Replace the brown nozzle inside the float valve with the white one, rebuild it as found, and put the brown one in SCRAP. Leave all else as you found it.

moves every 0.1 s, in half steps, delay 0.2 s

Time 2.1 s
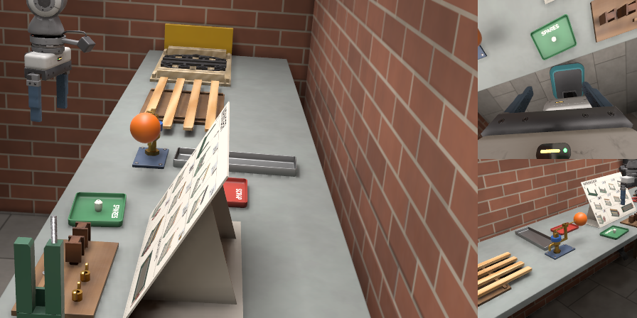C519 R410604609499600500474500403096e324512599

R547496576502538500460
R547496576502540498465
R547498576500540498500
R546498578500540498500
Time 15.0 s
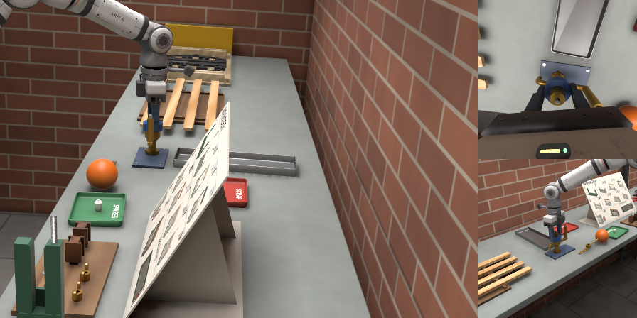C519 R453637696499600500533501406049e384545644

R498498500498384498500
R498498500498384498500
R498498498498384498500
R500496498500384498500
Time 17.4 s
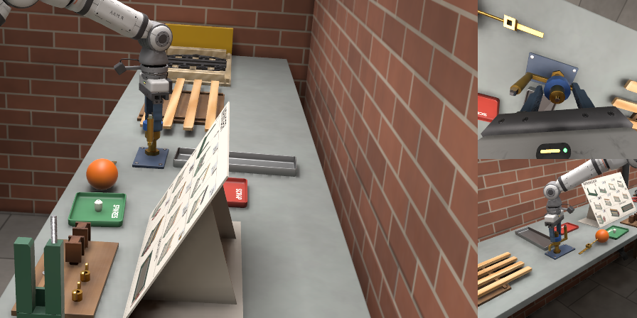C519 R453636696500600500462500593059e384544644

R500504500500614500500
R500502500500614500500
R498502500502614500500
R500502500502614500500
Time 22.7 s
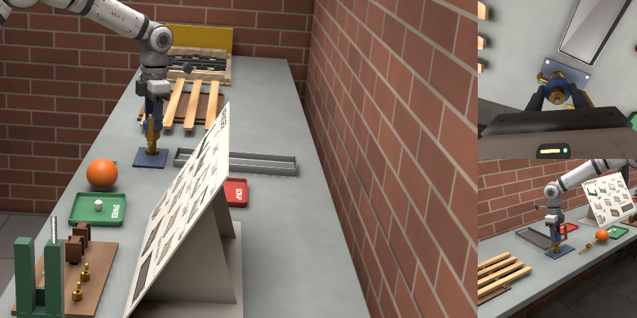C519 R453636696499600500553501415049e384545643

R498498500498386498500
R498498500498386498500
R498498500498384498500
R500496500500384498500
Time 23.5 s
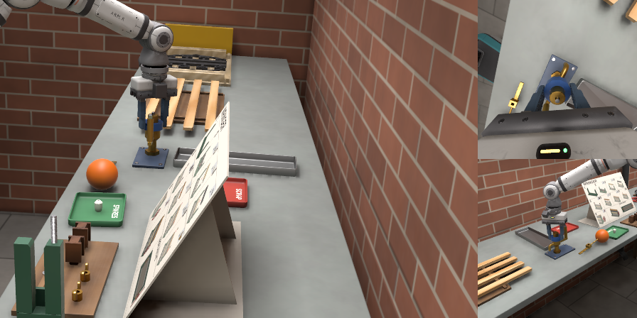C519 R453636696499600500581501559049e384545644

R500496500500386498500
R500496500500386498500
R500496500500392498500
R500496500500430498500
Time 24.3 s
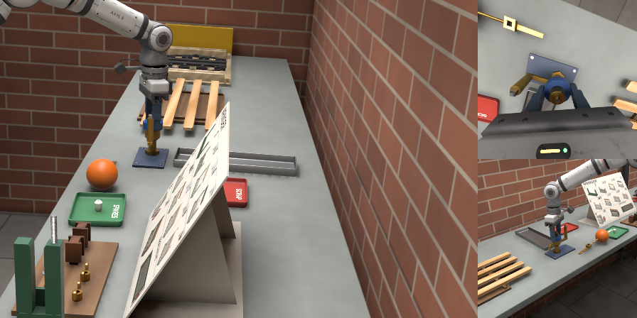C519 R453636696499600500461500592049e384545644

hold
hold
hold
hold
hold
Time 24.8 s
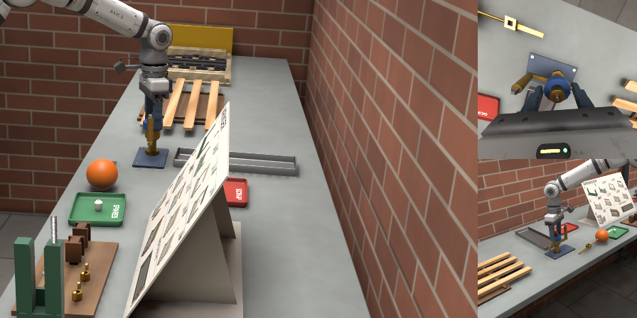C519 R453635696500600500461500592059e384544643

R500502500500524500500
R500502500502568500500
R500504500502602500500
R498504500502614500500
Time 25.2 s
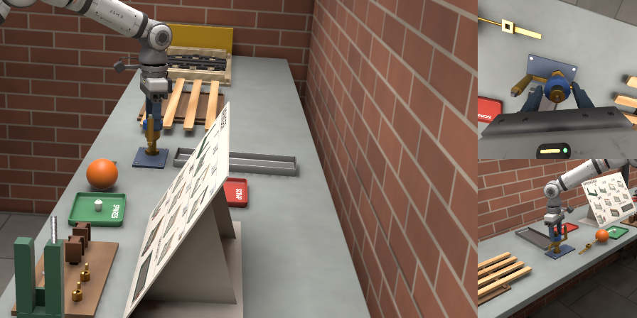C519 R453635696500600500472500596059e383544643

R498502500500614500500
R500502500500614500500
R500502500500614500500
R500502500502614500500
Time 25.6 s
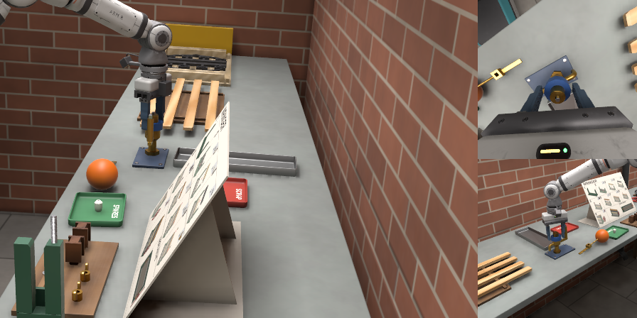C519 R453635696500600500550500587059e383544643

R500502500502614500500
R500502500502616500500
R500502500500616500500
R498502500500614500500
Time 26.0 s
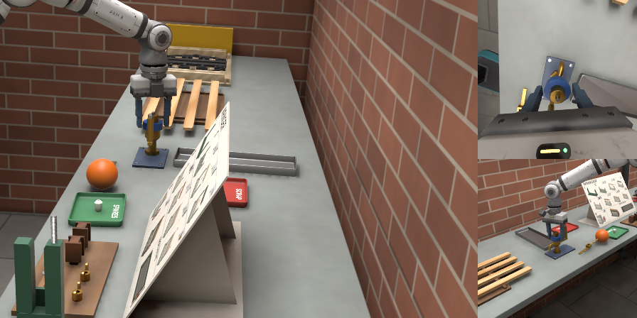C519 R453635696500600500597500522059e383544643

R498502500502614500500
R500502500502614500500
R500502500502614500500
R500504500500614502500
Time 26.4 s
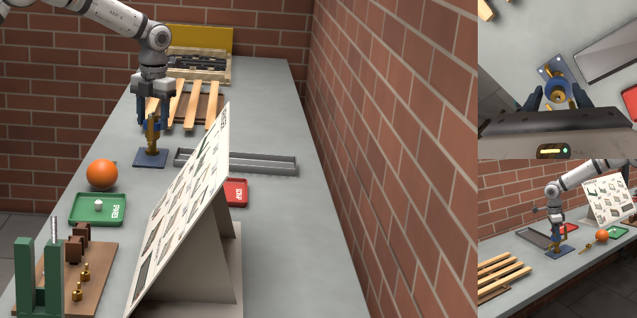C519 R453635696500600500583500444059e383544643

R500502500500616502500
R500502500502616500500
R500502500502614498500
R498502500500614500500
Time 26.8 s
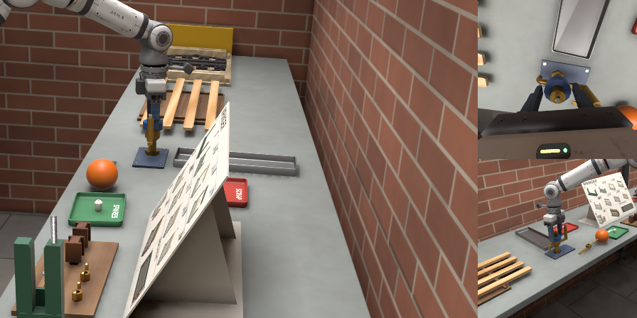C519 R453635696500600500515500401059e384545644

R500502500500614500500
R500504500502614500500
R500502500502616500500
R500502500500616500500
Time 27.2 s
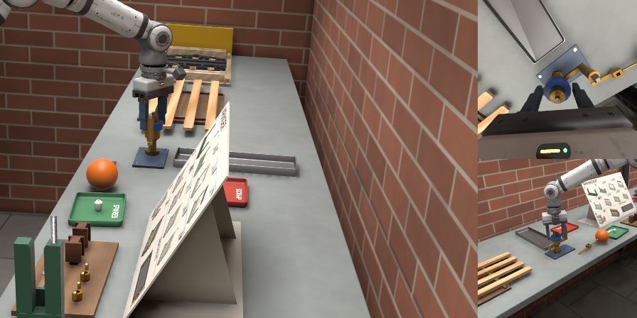C519 R453636696500600500438500422059e384545644

R500502500500614500500
R500504500502614500500
R500502498502614500500
R500502500500614500500
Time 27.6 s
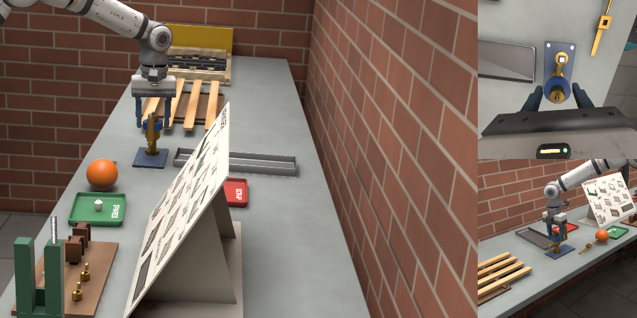C519 R453636696500600500400500492059e384545644

R498502500500590500500
R498502500500548500500
R500502500
hold
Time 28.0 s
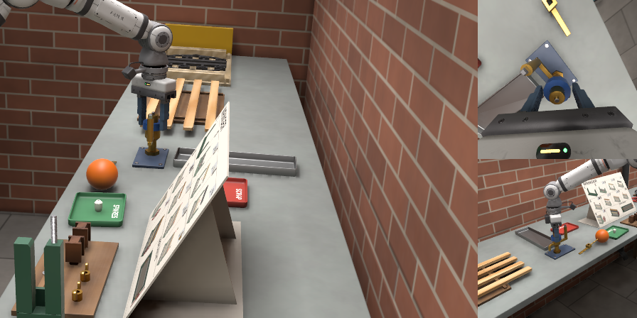C519 R453636696500600500419500559059e384545644

hold
R500502500500498500460
R500502500500500500460
R500502500500500500460
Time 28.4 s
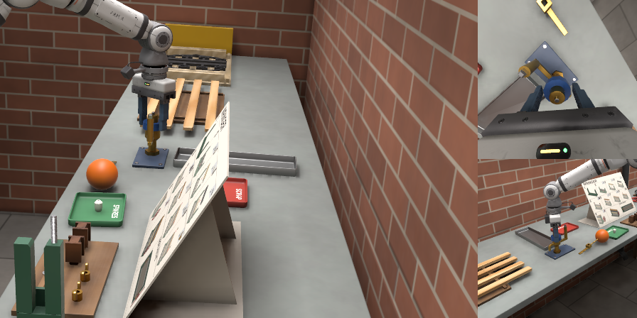C519 R453636696500600500420500560059e384545644

R498502500500500500460
R498502500500500500490
R498502500500500500490
R498502500500492500490
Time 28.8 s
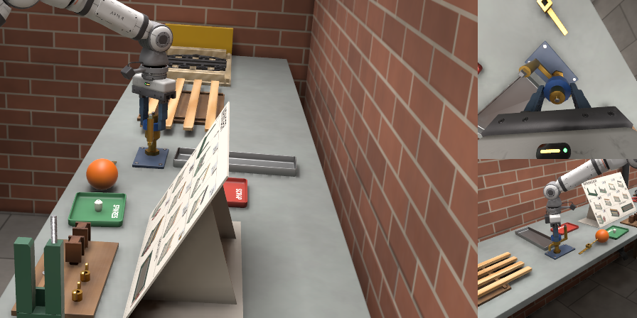C519 R453636696500600500420500560051e384545644

R498502500500454500500
R498502500500412500500
R498500500500390500500
R498500500498386500500
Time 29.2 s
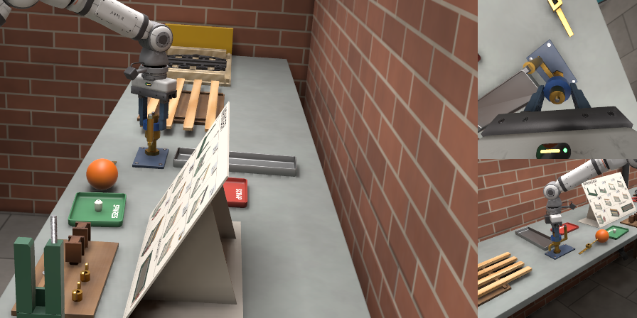C519 R453636696500600500409500542050e384545644

R498500500498384500500
R500500500500384500500
R500500500500386500500
R500500500500386498500
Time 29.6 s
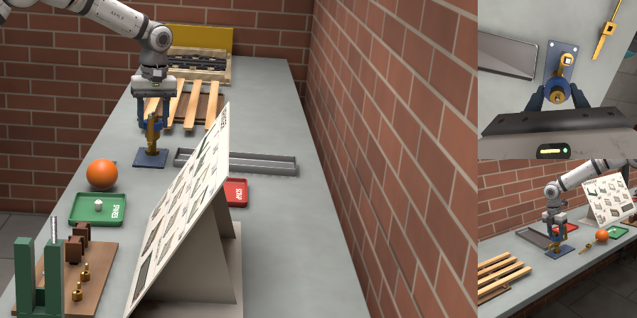C519 R453636696500600500407500462050e384545644

R500500500500384498500
R500500500500384500500
R500498500500386500500
R500498500500386498500
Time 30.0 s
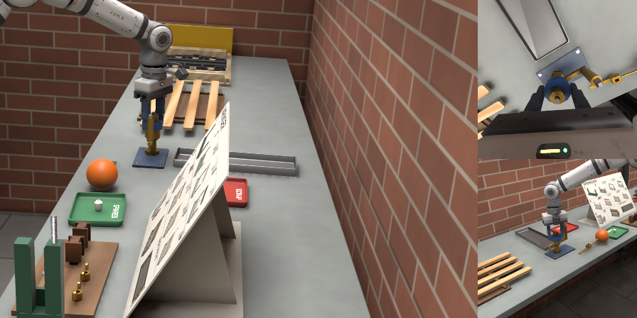C519 R453636696500600500465500407050e384545643

R500498500498386498500
R500498500498384500500
R500498500498384500500
R500498500498384500500
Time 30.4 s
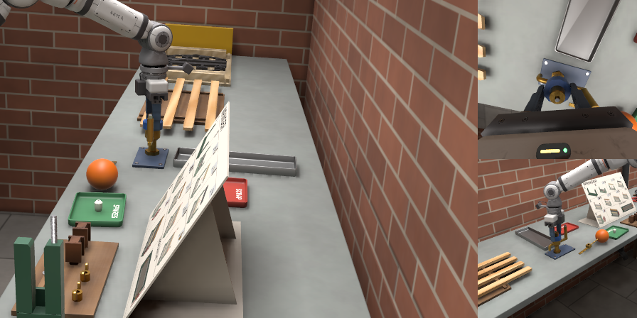C519 R453636696500600500544500410050e384544643

R500498500498386498500
R500498500498386498500
R500498500498386498500
R500496500498384498500
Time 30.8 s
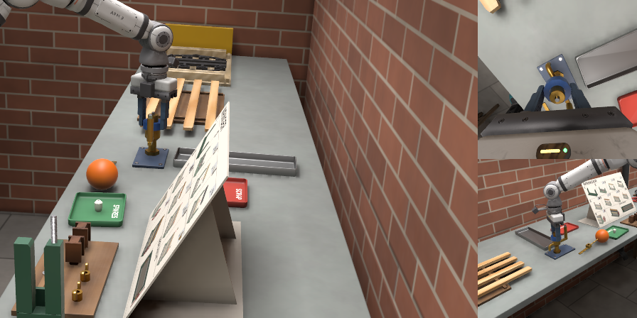C519 R453636696499600500596501471050e384544643

R500496500500384498500
R500496500500386498500
R500496500500386498500
R498496500500384498500
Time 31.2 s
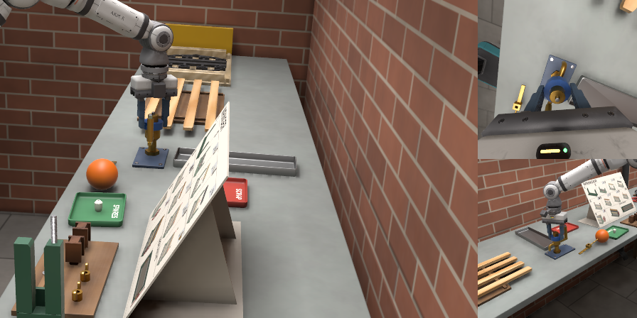C519 R453636696499600500586501551050e384545643

R498496500500384498500
R498496500500386498500
R498496500500386498500
R498496500500392500500
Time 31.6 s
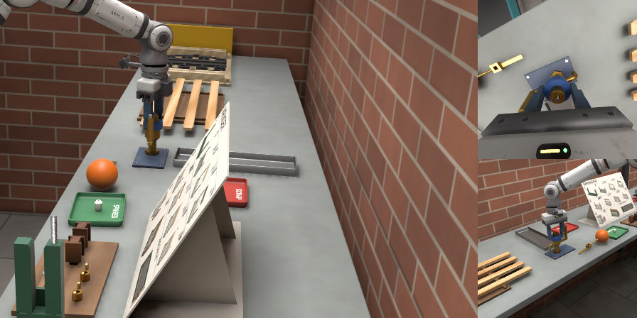C519 R453636696500600500521500598050e384544643

R498496500500430500500
R498496500500472500500
hold
hold
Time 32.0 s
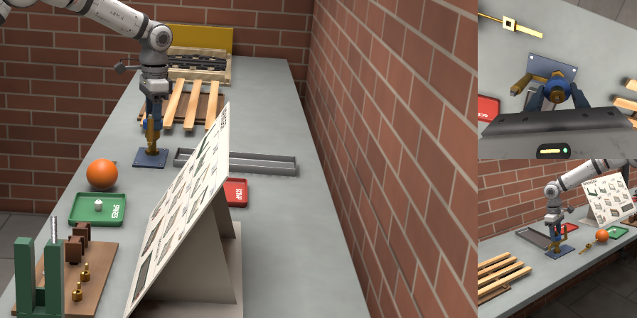C519 R453636696500600500461500592050e384544643

R498496500500500500510
R498496500500500500509
hold
R498496500
R500502500500508500500
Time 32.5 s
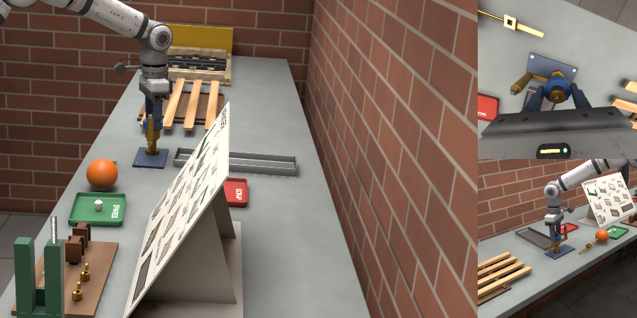C519 R453635696500600500460500592057e384544643

R500504500500546500500
R500504500500588500500
R500504500500610500500
R500504500502614500500
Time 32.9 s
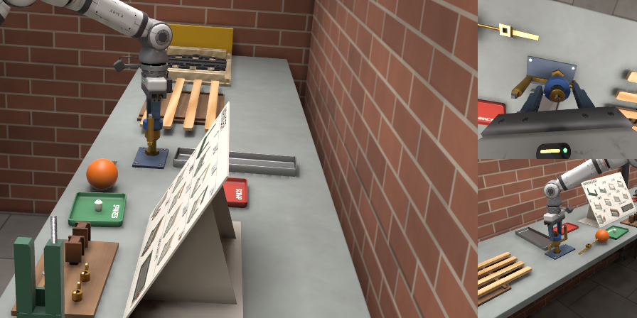C519 R453635696500600500481500598059e383544643

R498502500502614500500
R498502498500614500500
R500502500500616500500
R500502500500616500500
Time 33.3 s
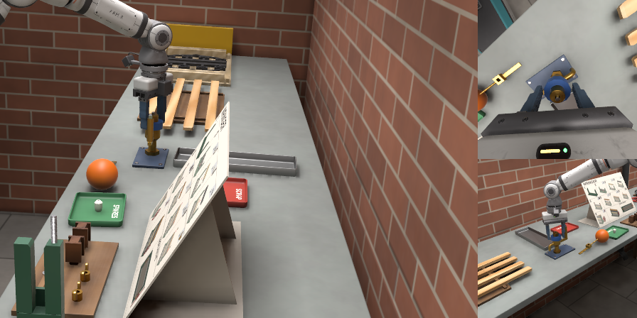C519 R453635696500600500558500581059e383544643

R500502500502614500500
R500502500502614500500
R500502500502614500500
R500502500500614500500
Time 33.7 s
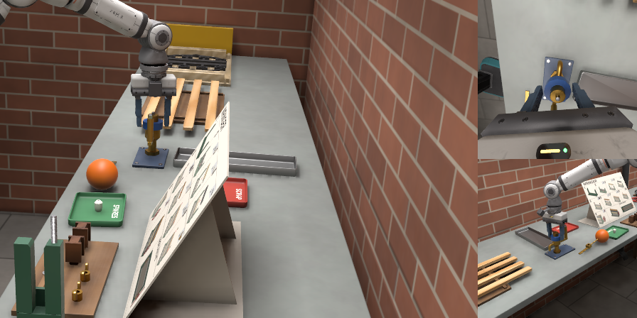C519 R453635696500600500599500512059e383544643

R500502500500616500500
R500502500500616500500
R498502500502614500500
R498504500502614500500
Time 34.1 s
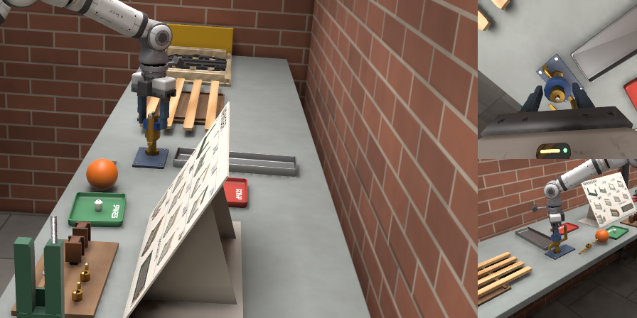C519 R453635696500600500576500435059e383544643

R500504500502614500500
R500502500502614500500
R500502500500614500500
R500502500500616500500
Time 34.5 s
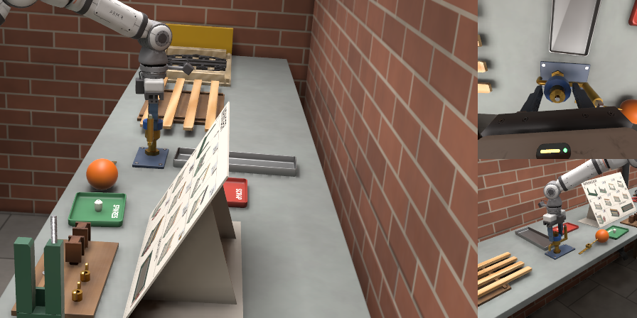C519 R453635696500600500505500400059e383544643

R500502500502616500500
R500502500502614500500
R500502498502614500500
R500502500500614500500
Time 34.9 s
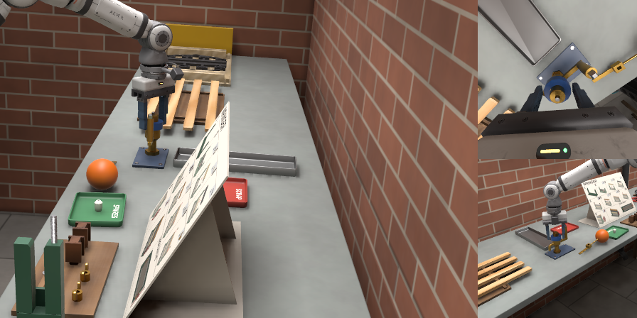C519 R453635696500600500430500429059e384544643

R500502500500616500500
R498502500500614500500
R500504500502614500500
R500502500502608500500
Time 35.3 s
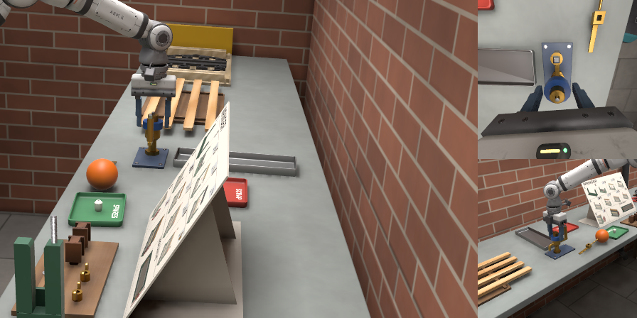C519 R453635696500600500400500503059e384544643

R500502500500570500500
hold
R500502500500504500500
R500502500
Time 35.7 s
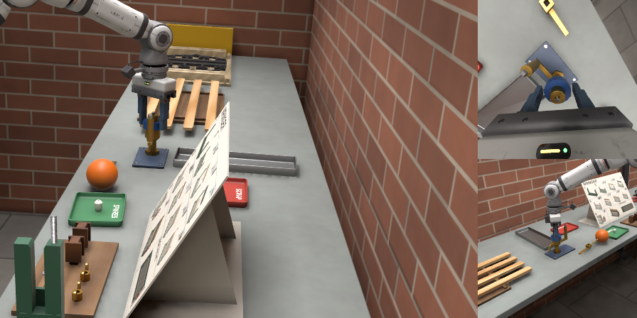C519 R453635696500600500420500560059e384544643

R500502500500500500460
R498502500500500500460
R500502500500500500460
R500502500500500500460
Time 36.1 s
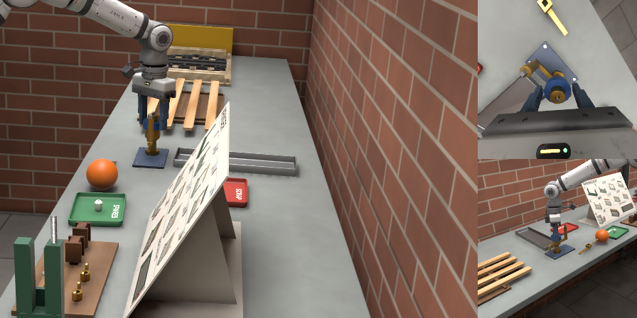C519 R453636696500600500420500560059e384545643

R500502500500500500490
R500502500500500498490
R500502500500474498490
R500500500500430500500
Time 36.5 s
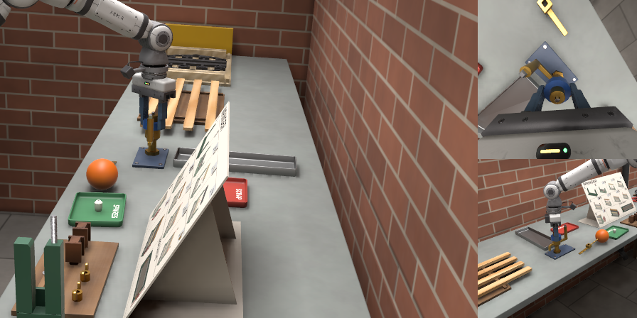C519 R453636696500600500420500560049e384544643

R500500500498396500500
R500498500498386500500
R500498500498384500500
R500498502498384498500
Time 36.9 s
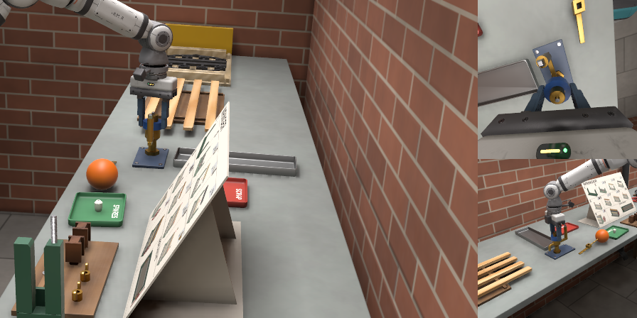C519 R453635696499600500401499512049e384544643

R500498502498384498500
R498496502498384498500
R498496500498384498500
R498496500498382498500
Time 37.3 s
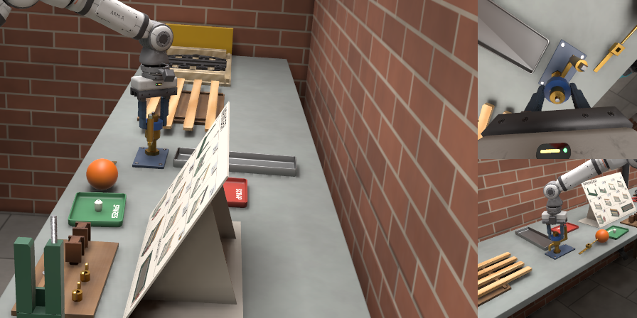C519 R453635696499600500424500435049e384544643

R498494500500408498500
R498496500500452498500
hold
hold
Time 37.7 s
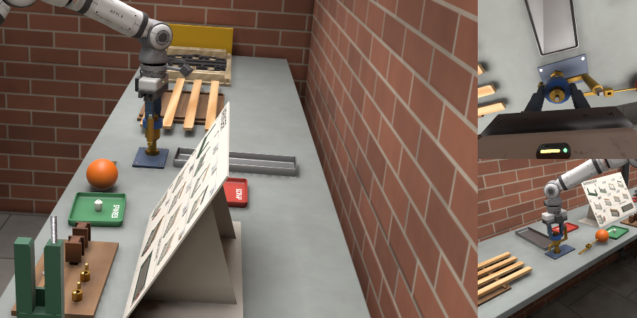C519 R453634696500600501485501401049e383544643

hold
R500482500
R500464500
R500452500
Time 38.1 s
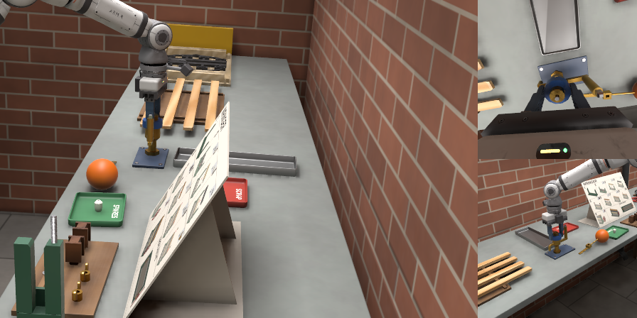C519 R453635696500600500487500401049e383544643

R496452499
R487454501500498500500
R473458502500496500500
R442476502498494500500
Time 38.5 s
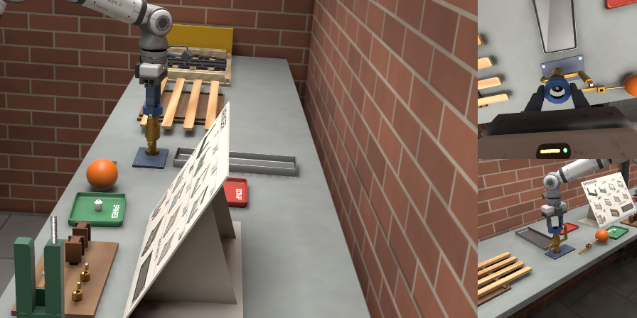C519 R453624696500600501487501401050e382542642

R420498503500494500500
R411528503500492502500
R421554505500492502500
R441580506500492502500
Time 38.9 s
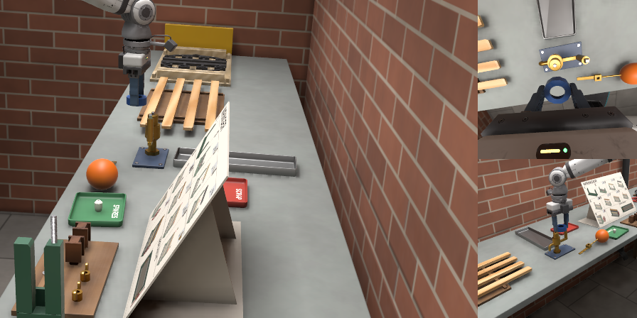C519 R440621697500600500491501400049e374535640

R458594503500492500500
R475602501500492500500
R485602501500494500500
R494584501
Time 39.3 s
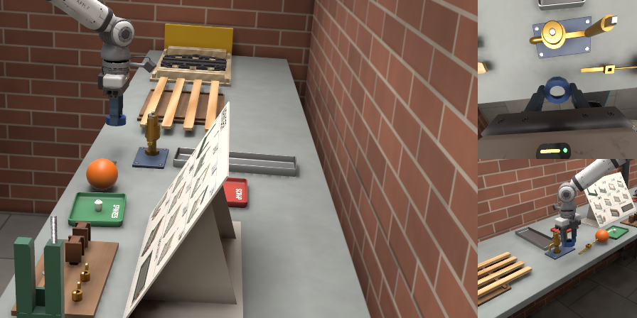C519 R429637698500600500497500400049e369533641

R498562500500498500500
R498542500
R500530500
R500516500
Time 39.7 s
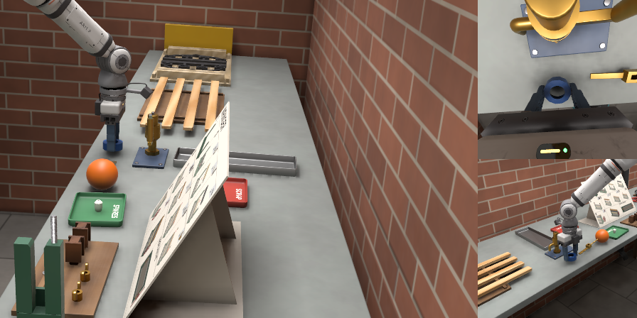C519 R427653698500600500500500400049e374538646

hold
hold
R500504500500500500512
hold
hold
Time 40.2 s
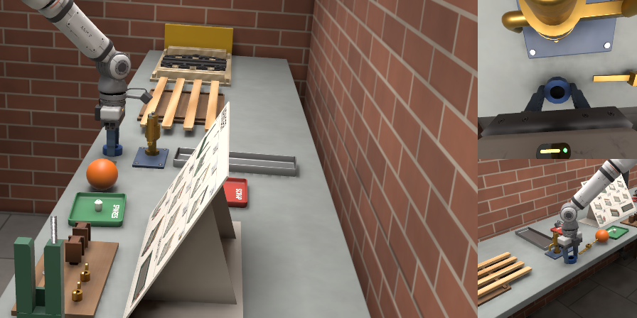C519 R427655698500600500500500400049e375540647

hold
hold
hold
R500484500
R500464498
